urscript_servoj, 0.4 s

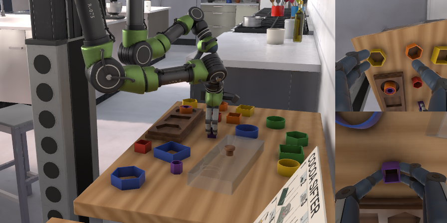R joints -37 3 92 34 -74 119, 397 92 852, 0 0 -100, 8 -100 0, 25, tips 0 -21 144, 12 21 146, -12 21 146. L joints 62 -9 125 40 -102 116, 291 471 970, 0 0 -100, 96 -26 0, 74, tips 0 46 146, 12 -45 147, -12 -45 147. Torso joints 715. Base. Camera 653 -1268 1336, -28 91 -29, 96 30 0
servoj([-0.6448, 0.0560, 1.5976, 0.6000, -1.2866, 2.0781]) # right
rq_move(205) # right
set_thumb([0.000, -0.021, 0.144]) # right
set_index([0.012, 0.021, 0.146]) # right
set_middle([-0.012, 0.021, 0.146]) # right
servoj([1.0856, -0.1619, 2.1760, 0.6973, -1.7722, 2.0204]) # left
rq_move(106) # left
set_thumb([0.000, 0.046, 0.146]) # left
set_index([0.012, -0.045, 0.147]) # left
set_middle([-0.012, -0.045, 0.147]) # left
set_torso([0.715])
set_base([0.000, 0.000, 0.0000])

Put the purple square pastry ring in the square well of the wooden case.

servoj([-0.7056, 0.0293, 1.7527, 0.5536, -1.3523, 2.2174]) # right
rq_move(235) # right
set_thumb([0.000, -0.006, 0.139]) # right
set_index([0.012, 0.008, 0.142]) # right
set_middle([-0.012, 0.007, 0.142]) # right
set_base([0.000, 0.000, -0.0001])
